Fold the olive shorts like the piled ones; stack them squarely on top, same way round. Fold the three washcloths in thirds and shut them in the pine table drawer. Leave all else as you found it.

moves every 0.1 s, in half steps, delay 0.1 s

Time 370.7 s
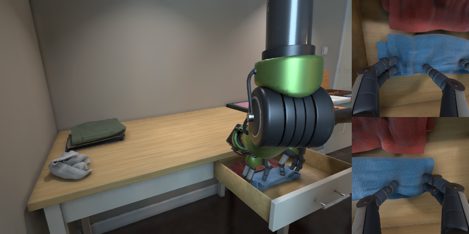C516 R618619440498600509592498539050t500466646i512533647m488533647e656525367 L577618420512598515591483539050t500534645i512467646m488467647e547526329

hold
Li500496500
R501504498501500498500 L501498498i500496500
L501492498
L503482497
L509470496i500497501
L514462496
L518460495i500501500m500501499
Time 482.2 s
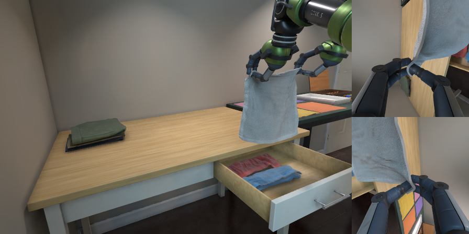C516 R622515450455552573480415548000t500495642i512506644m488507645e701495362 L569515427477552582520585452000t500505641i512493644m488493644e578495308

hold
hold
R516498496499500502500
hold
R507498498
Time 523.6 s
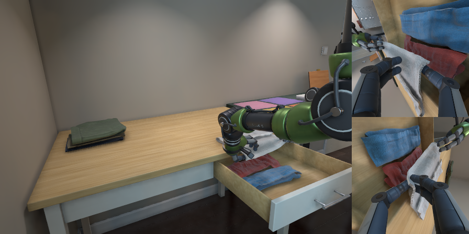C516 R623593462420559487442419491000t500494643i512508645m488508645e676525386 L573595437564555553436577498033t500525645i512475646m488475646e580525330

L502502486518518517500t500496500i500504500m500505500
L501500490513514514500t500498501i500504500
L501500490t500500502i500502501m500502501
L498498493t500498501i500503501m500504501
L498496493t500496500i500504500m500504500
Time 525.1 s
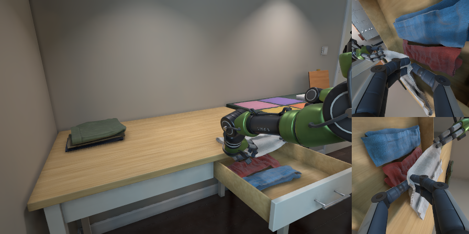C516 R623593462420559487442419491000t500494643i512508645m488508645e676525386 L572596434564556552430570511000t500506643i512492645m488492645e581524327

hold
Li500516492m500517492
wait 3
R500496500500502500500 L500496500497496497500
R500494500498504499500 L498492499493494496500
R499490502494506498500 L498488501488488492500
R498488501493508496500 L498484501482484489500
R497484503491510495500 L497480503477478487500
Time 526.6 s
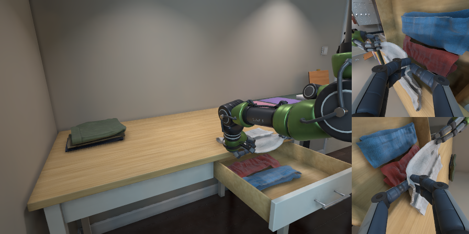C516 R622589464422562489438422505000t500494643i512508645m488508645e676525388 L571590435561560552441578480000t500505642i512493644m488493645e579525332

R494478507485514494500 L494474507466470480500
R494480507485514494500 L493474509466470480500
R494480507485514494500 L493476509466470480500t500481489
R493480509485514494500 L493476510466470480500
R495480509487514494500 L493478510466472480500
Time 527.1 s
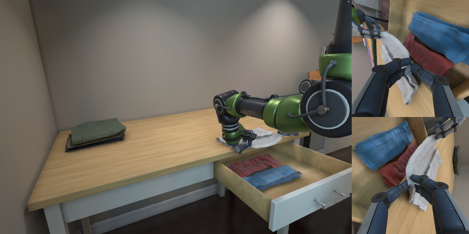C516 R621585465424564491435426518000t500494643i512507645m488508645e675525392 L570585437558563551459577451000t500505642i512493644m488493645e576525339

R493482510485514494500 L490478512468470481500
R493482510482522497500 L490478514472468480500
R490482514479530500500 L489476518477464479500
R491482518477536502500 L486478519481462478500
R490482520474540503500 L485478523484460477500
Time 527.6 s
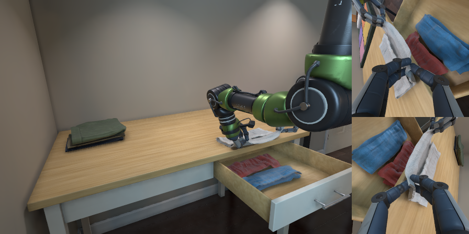C516 R619581468424565494437431535000t500494643i512507645m488508645e674524395 L568581440556565550482570431000t500505642i512493644m488493645e573525345

R490484522474540503500 L485482523484460477500
R487486523474542505500 L484482527486458477500
R487488523474540505500 L482484526486458477500
R487490523474542505500 L482488526486458477500
R487492523472540505500 L484490527484460477500
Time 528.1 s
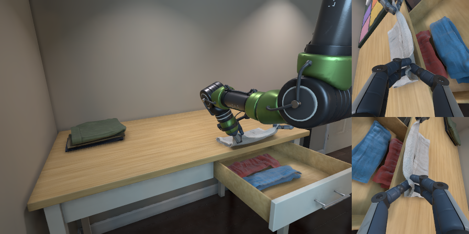C516 R617579473422563504453438562000t500494643i512507645m488508645e673524399 L564578446551563559512562423000t500505642i512494644m488493645e571524349

R487492523472540503500 L484492527484462477500
R488494521468536502500 L485492525480464476500
R488494521465534500500 L485496523476466475500
R488496520462530502500 L486496521475470472500
R490498520460530501500 L488498521475470472500
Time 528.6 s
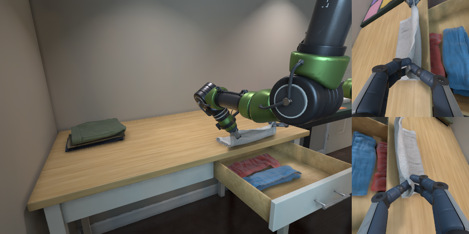C516 R614578478423563510472453583000t500494643i512507645m488508645e672523404 L561577451546563563541547422000t500505642i512494644m488493645e568524354

R491500518460528501500t500521488 L488498520475472470500
R491500516460528501500 L488500520473472470500
R492500514460528501500 L489500518473472470500
R492500514461530499500 L489502518473472472500
R491502516461530499500 L489502518473470472500
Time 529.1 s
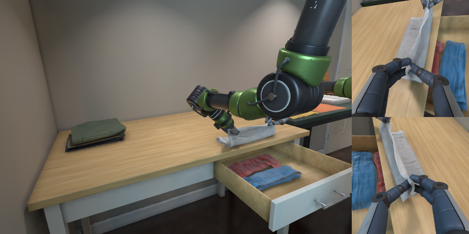C516 R612578481424565508490477597000t500494643i512507645m488508645e671520412 L559577455547565560563523426000t500505642i512494644m488493645e563522361

R492502514460528501500 L487504517473470472500
R492504514460528501500 L487504515473470470500
R492504514460528501500 L489504516473472470500i500515493
R494504513461530499500 L490504514473472472500
R494504513461528497500 L490506514470472473500
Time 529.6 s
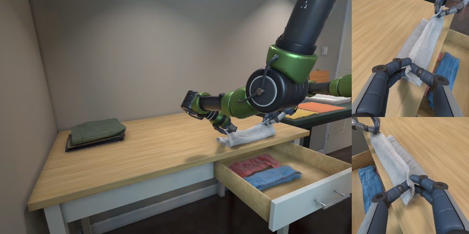C516 R610579485426567504509503600000t500494643i512507645m488508645e670518419 L557578458548566557578497438000t500505642i512494644m488493645e559519367

R495506511460528495500 L490506512470472475500
R493506510460528495500 L493508510468472474500
R493508509458528494500 L493508510468472474500
R493506509460528495500 L493508509468474474500
R495508509460526493500 L491508510468474474500
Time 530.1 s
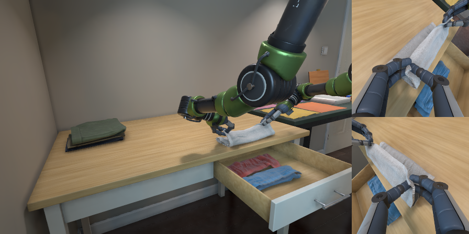C516 R609581487428569500528529592000t500495643i512507645m488508645e669515424 L555580461550569552585471457000t500505642i512494644m488494645e555517371

R495508509460526493500 L491510510468474474500
R495508509460526493500 L493510509468474474500
R496508507458528494500 L493510509467472476500
R496508507458528494500 L493510509467472476500
R496510507458528494500 L493510509467472476500
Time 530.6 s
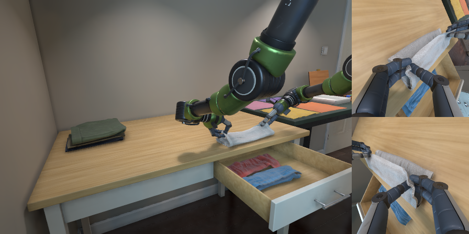C516 R608583489430571493544550574000t500495643i512507645m488508645e669512430 L553582463553571545584449481000t500505642i512494644m488494645e552514376

R496508507460526493500 L494510507468474474500
R496510507460526493500 L492510506470474475500
R496508505464524494500 L495510505471476477500
R497508503468522495500 L495508505474478480500
R497504503476518495500 L497506503479484486500
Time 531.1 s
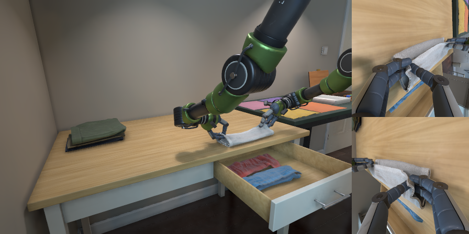C516 R607585490432571486558565550000t500495643i512507645m488508645e668508436 L552585465558571540576435507000t500504642i512494644m488494645e548511380

R498502501482512497500 L498504501484488489500
R500500500488508497500 L498500499491492493500
hold
R501498498498502499500 L501498498
R501498496
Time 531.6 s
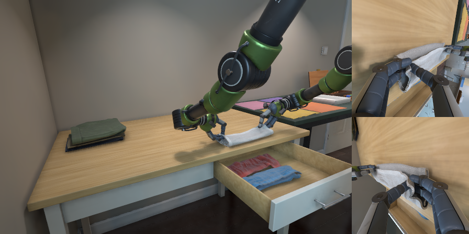C516 R607586491432571483562568538000t500495643i512507645m488508645e668507438 L551585465559571538571431518000t500504642i512494644m488494645e547510381

hold
hold
R501498498 L499498502
R500498500 L498498506
R499498502 L496498507
R499498502 L495498509
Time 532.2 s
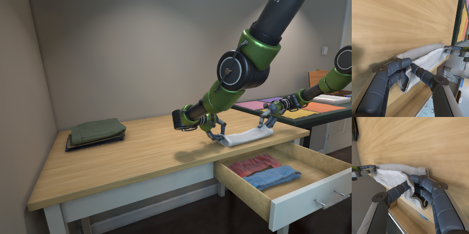C516 R607586491432571483562569538000t500495643i512507645m488508645e668506439 L551586466559571538570431518000t500504642i512494644m488494645e546509383

R499498502 L496498507
L496498505
hold
hold
hold
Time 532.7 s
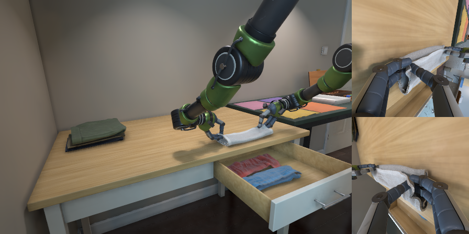C516 R607586492432571483562569538000t500495643i512507645m488508645e667505440 L550586468559571538570431518000t500504642i512494644m488494645e544506386

hold
hold
R501498498
hold
L501496496
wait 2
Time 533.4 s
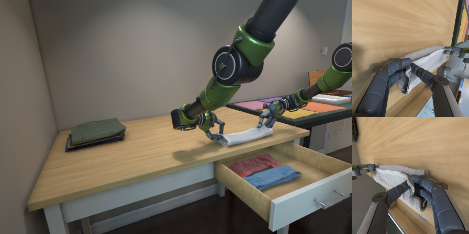C516 R606586492432571483562569538000t500495643i512507645m488508645e667504441 L550586468559571538570431518000t500504642i512494644m488494645e544506386

hold
hold
R501494496t500517490i500485492m500485493 L503496497t500484491i500513494m500514493
R500492494t500506497i500494497m500494497 L505494497t500495497i500504498m500504498
R498490493t500492502i500506501m500505501 L507492498t500509502i500493501m500493501
R496490493t500490502i500507501m500506501 L509490498t500511503i500492502m500492502
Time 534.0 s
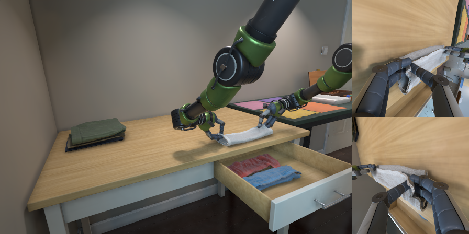C516 R606586492432571483562568538000t500494643i512508646m488508645e667506439 L551585468559571538571431518000t500506642i512493644m488493645e545507385

R496490493t500483503i500513501m500513502 L509490498t500517504i500486503m500486502
R495492495t500491502i500507501m500507501 Lt500510502i500491502m500491501
R498494493t500491501i500508501m500508501 L505494497t500509501i500491501m500491501
R501492498t500497500i500504500m500504500 L501494496t500503500i500496500m500496500
R508492500t500497500i500504500 L495494495t500503500i500497500m500497500
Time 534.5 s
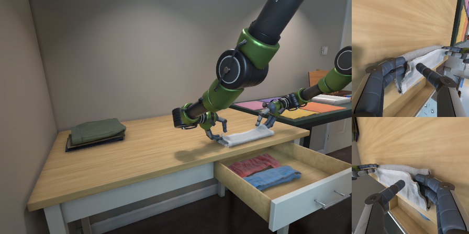C516 R606585491432571483562568538025t500478646i512520647m488520647e668508437 L552584468559571538570431518026t500522646i512479647m488479647e546509383

R513492504m500502500 L488492492t500501500
R521494508 L480494490
R524496511 L474494489
R528496512 L472496488
R528496510 L472496488
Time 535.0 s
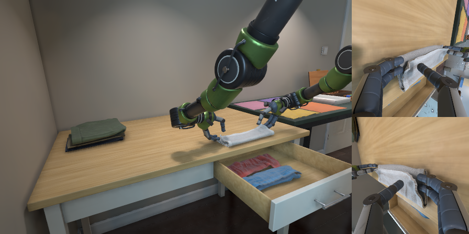C516 R609584493432571483562569538027t500477646i512522647m488522647e669506439 L548584466559571538570431518028t500523646i512478647m488478647e544508383

R529496508 L473496486
R527496508 L475496487
R521496506 L480498488
R516496502 L486498490
R510496501 L491498493
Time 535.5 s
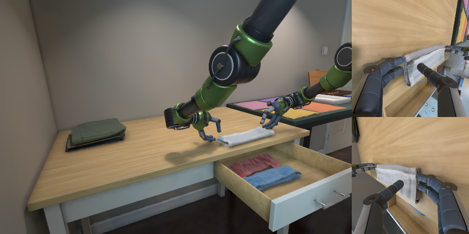C516 R614584495432571483562569538027t500477646i512522647m488522647e671504443 L543584465559571538570431518028t500523646i512478647m488478647e541506384

hold
hold
L501496496
hold
hold
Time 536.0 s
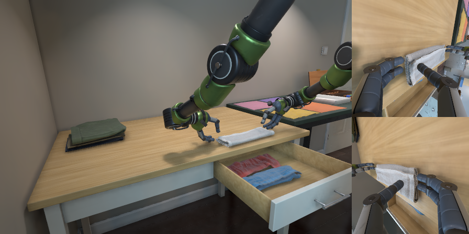C516 R614584496432571483562569538027t500477646i512522647m488522647e671503443 L542584464559571538570431518028t500523646i512478647m488478647e540506384

hold
hold
hold
R501496496
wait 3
R499492496501500496500t500492500i500507500m500508500 L502494499497500503500t500508500i500492500m500492500
R500488494502500492500t500484500i500516500m500516500 L505488497495500505500t500516500i500484500m500484500
R496482491503500488500 L509484498491498510500
R495476488505500483500 L514478496490498514500
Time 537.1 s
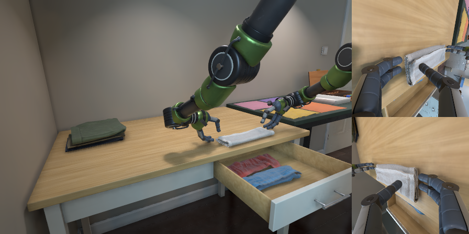C516 R614583495433573484564567539046t500468646i512531647m488531647e671507438 L542583465558572537571433519047t500533646i512469647m488469647e543508382

R491472487505500476500 L518474497486496521500
R488470484506500472500 L521470498485496525500
R484472483507502469500 L527470499482496526500
R482474483509502469500 L531474500482496526500
R479478480509502467500 L535478500480494526500
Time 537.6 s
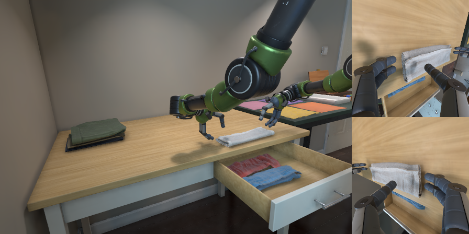C516 R612579493447583486574554541059t500462646i512538647m488537647e669515426 L546578464546583530580446527059t500539646i512463647m488462647e553516374

R477482479509502467500 L537482500482494528500
R477486479507502467500 L539488501480494528500
R475492478507502467500 L541492503482496528500
R476496481509500469500 L539496503482496528500
R475502478509500469500 L541500503482496528500
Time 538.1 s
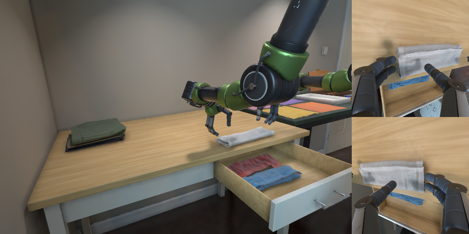C516 R608576490466594492584534542059t500462646i512538647m488537647e666517419 L553576465529594520587466536059t500539646i512462647m488462647e561518371

R477506479509500467500 L539506503480494528500
R477508479507502467500 L537510502480494528500
R478512481507502467500 L534514503480494528500
R480518484509502469500 L532518503482496526500
R483524485508500473500 L530524504485496523500
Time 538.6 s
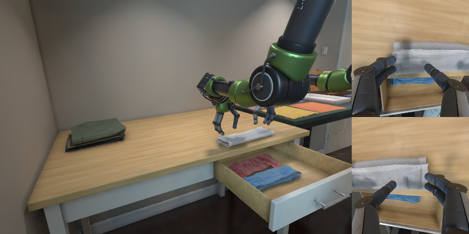C516 R604578486488599497590513543059t500462646i512538647m488537647e662518417 L559578465510599507590488542059t500539646i512462647m488462647e565519372

R485530486506500477500 L527530501486498519500
R491530489 L519532499
R494530492 L513530497
R497526495 L507526498
R499520498 L502520499
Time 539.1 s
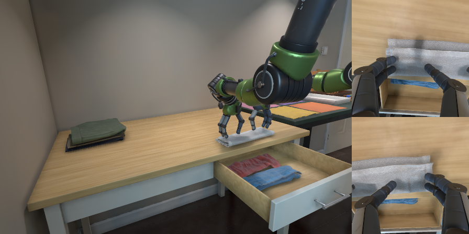C516 R602584484500600500590500543059t500462646i512538647m488537647e659517416 L563584465500600500590500543059t500539646i512462647m488462647e567518374

R501516498 L497516495
R504514499500500500500 L491514493
R504512499 L488512492
R506510500 L486510492
R504508499 L488508492
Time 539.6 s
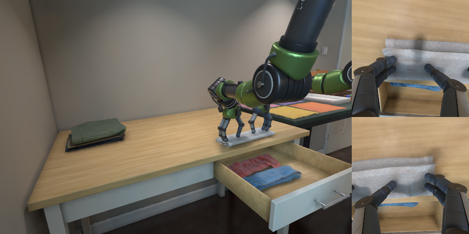C516 R603587484500600500590500543059t500461646i512538647m488537647e659517417 L562587465500600500590500543059t500539646i512463647m488462647e567518374

R504508499 L491508493
hold
Ri500499500 Li500500499m500500501
R501504498t500505499i500497499m500497499 L501504498t500495500i500503500m500503500
R499504498t500510498i500493499m500493499 Lt500490498i500507499m500506499
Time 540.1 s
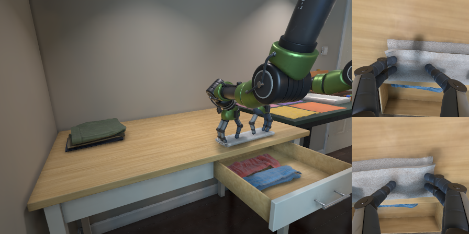C516 R603588485500600500590500543058t500461646i512536647m488536646e659517417 L561588464500600500590500543058t500540646i512465646m488465647e567518374

Rt500518496i500487498m500487498 L504502499t500482496i500512498m500512497
R497502497t500525493i500481496m500481496 L504502499t500474493i500519496m500519496
R497502495t500521494i500482496m500482496 L506502500i500517497m500517497
R495502495t500511498i500489499m500489499 L506502502t500489498i500511499m500511499
R495500495t500501502i500496501m500496501 L506500502t500499502i500504501m500504501
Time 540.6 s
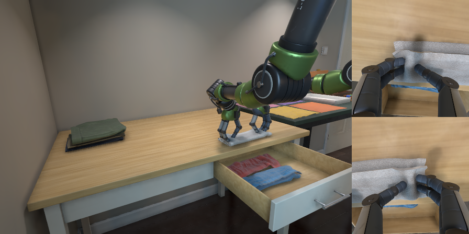C516 R602589484500600500590500543013t500487639i512517643m488517643e659517417 L561589464500600500590500543015t500515640i512483643m488483643e567518374

Rt500498503 L506500502499500502500
R495500496t500495503i500502502m500502502 L506500500t500504502i500498501m500499501
Rt500492503i500505502m500505502 L506500500t500507503i500495502m500495502
R495502496t500489503i500508502m500508502 L506502502t500510503i500492502m500493502
R495502496501500498500t500493503i500505502m500505502 L506502502t500507503i500494502m500495502
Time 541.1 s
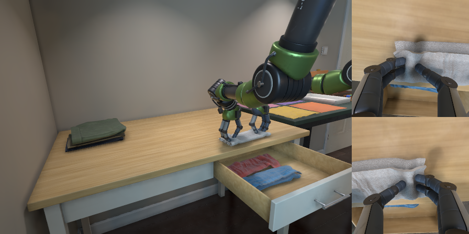C516 R601589484500600500590500543023t500479644i512519645m488519645e658517417 L562589465499600500590501543023t500521644i512481645m488480645e567518375

R495502495t500495503i500505502m500505502 Lt500505502i500495502m500496502
Rt500500501i500501501m500501501 L504502499t500500501i500499501m500499501
R497502495t500505499i500496500m500497500 L504504499t500496499i500503500m500503500
R497504495t500512496i500490498m500491498 L504504501499500502500t500488497i500509498m500509498
R497504495t500518493i500485496m500485496 L506504502t500481493i500515495m500515495
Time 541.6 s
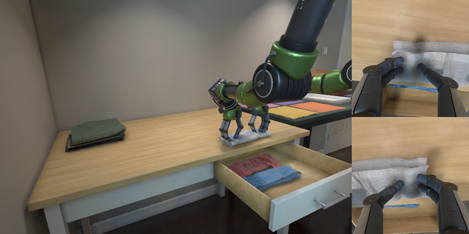C516 R601588483501600500590499543021t500481644i512519646m488520646e658517417 L563589465499600500590501543023t500520644i512480646m488480646e567518375

R497504497501500498500t500519491i500483494m500483494 L506504502t500478490i500518493m500518493
R495504496t500515494i500486495m500486495 Lt500483492i500515495m500516494
R495502496 L506502500499500502500t500487494
R495502495501500498500m500488496 Lt500488495i500513496
Rt500513494i500487495m500485494 L506502502499500502500t500487494i500514495m500513495
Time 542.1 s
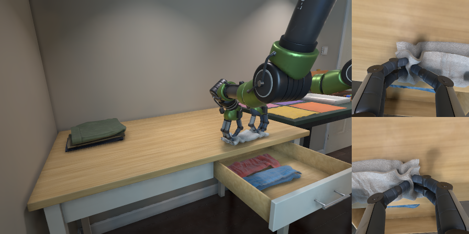C516 R600589483502600501590498543004t500491641i512512644m488513645e657517417 L564589466498600499590502543004t500509640i512488644m488489644e568518375

R497502497501500498500t500515492i500485494m500483493 L504502501499500502500t500485493i500515494m500514494
Rt500516492 Lm500515494
Ri500485494 Li500516494
Lt500485493
Rm500484493
Ri500484494 Lm500515494
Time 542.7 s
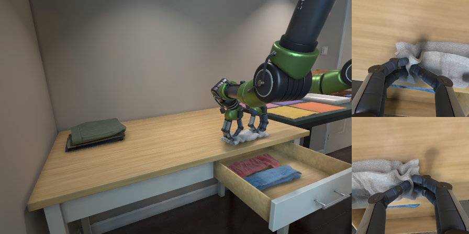C516 R599589483503600501590497543002t500492641i512511644m488511645e657517417 L564589466497600499590503543002t500508641i512488645m488490644e568517376

Rm500483493 Lt500484492i500517493
hold
Rt500516492 Lm500516493
hold
Ri500484493
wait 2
R501496498 L501496498
R501488498 L501488498
R501478496 L501476498
R502466492m500483492 L502466494t500483492
R505454483t500517491 L504454485501500498500
R507450475 L506450477i500517493
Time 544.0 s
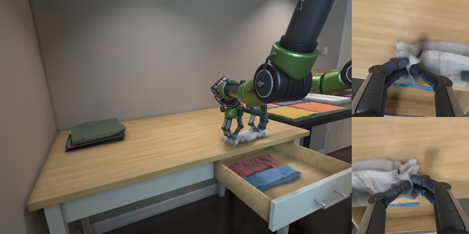C516 R599586483503600501590497543001t500492641i512509644m488511645e658517415 L564586466497600499590503543002t500508641i512488645m488490645e568518374

R508462477502500501500 L506462477t500483491m500516493
R506476485 L504476485502500499500
Li500518492
R501496498
hold
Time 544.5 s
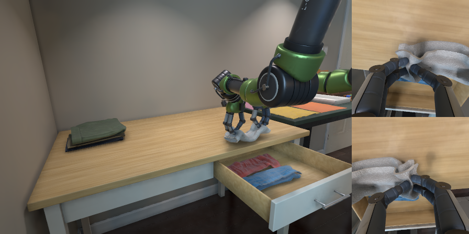C516 R601580480503600502590497543001t500492641i512509644m488511645e660519412 L565580463498600500590502543002t500508641i512488645m488490645e569519371

hold
hold
hold
R501500498
R500500500
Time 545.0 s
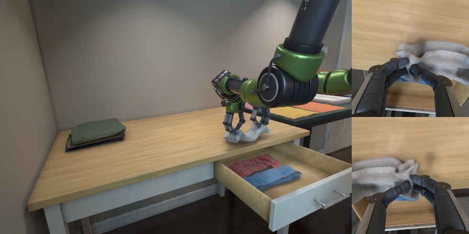C516 R600580480503600502590497543001t500492641i512509644m488511645e660519412 L565580463498600500590502543002t500508641i512488645m488491645e569519371

hold
hold
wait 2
R503494497 L502494494
R504488493 L501488490501502498500
R507480490501502502500 L500480485502502499500
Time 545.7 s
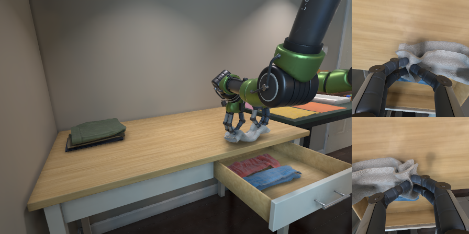C516 R600580480503600502590497543001t500492641i512509644m488511645e660519412 L565580463498600500590502543002t500508641i512488645m488491645e569520370

R508474486 L500474484
R511470484 L501470482504500499500
R511470484502500501500 L501470482t500482491
R510472486502500501500 L500472484504500499500
R507476490 L500476485502502499500
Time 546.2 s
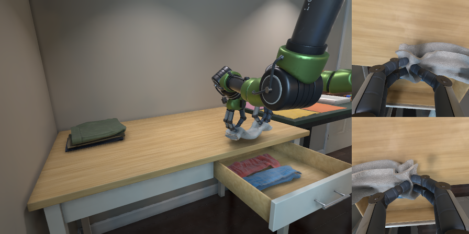C516 R602575478502600503591497542001t500492641i512509644m488511645e662520409 L565575460499600502590500543002t500508642i512489645m488491645e570521366

R505484491502500501500 Lm500516492
Li500518492
hold
hold
hold
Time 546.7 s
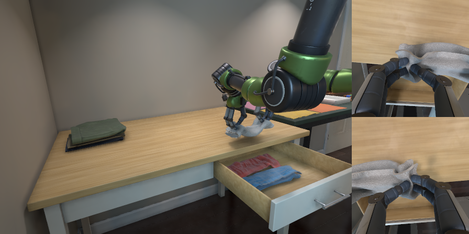C516 R603573476501600504591497542001t500492641i512509644m488511645e662521408 L565573459500600503591499542002t500508642i512488645m488490645e570521365

hold
hold
hold
L500500500
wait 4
R502498492 L502498492502500501500
R506498487 L504498487
R508498479501500502500 L508496477
R510496472 L510496472502500499500
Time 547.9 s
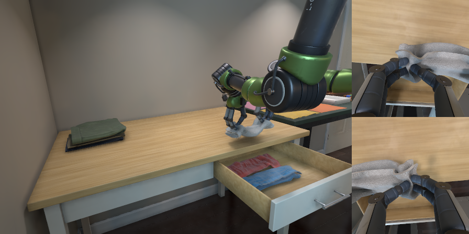C516 R603573476501600504591497542001t500492641i512509644m488511645e663521406 L565573458500600503591499542002t500508642i512488645m488490645e570522364

R513496462503502503500 L512496464504500499500
R517496455 L514496456
R519496447504502501500 L519496447504500499500
R521496439503500503500 L521496439504502499500
R523498434503500503500 L524498436506502500500
